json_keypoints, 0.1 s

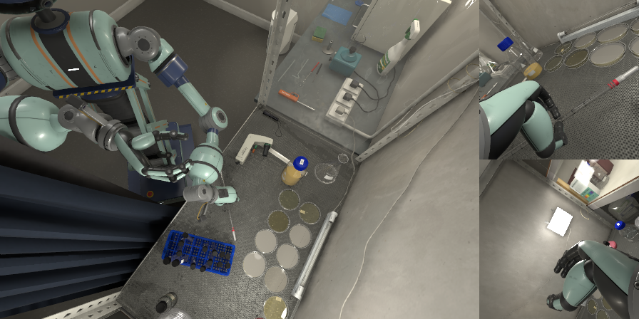R 542 318 530, 0 100 0, 97 0 -23, 40, tips 15 19 125, 24 74 125, 6 74 125, -10 41 66. L 562 402 35, 0 -1 -100, 2 -100 1, 0, tips 18 -36 106, 19 -56 107, 6 -45 64, -10 -42 58. Camera 751 368 945, -37 13 -92, 22 97 5
{"right": {"points": [541.8, 198.0, 531.0, 512.7, 318.0, 537.3, 570.7, 318.0, 523.6], "thumb": [15.1, 19.3, 124.6], "index": [23.6, 73.9, 125.4], "middle": [6.0, 73.9, 125.3], "ring": [-10.1, 40.6, 66.3]}, "left": {"points": [562.0, 403.2, 154.6, 561.7, 392.3, 34.6, 561.3, 412.3, 34.5], "thumb": [17.6, -35.6, 105.9], "index": [18.7, -55.6, 107.3], "middle": [6.3, -44.5, 64.4], "ring": [-9.9, -41.6, 58.0]}}

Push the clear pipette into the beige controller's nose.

{"right": {"points": [541.6, 198.0, 531.0, 512.4, 318.0, 537.3, 570.7, 318.0, 523.5], "thumb": [15.2, 19.2, 124.6], "index": [23.5, 74.0, 125.4], "middle": [6.0, 74.1, 125.3], "ring": [-10.0, 40.6, 66.3]}, "left": {"points": [561.8, 403.0, 155.1, 561.9, 391.8, 35.2, 561.5, 412.2, 35.1], "thumb": [18.3, -38.0, 104.6], "index": [19.6, -53.8, 105.8], "middle": [6.3, -44.0, 64.8], "ring": [-9.9, -41.3, 58.6]}}
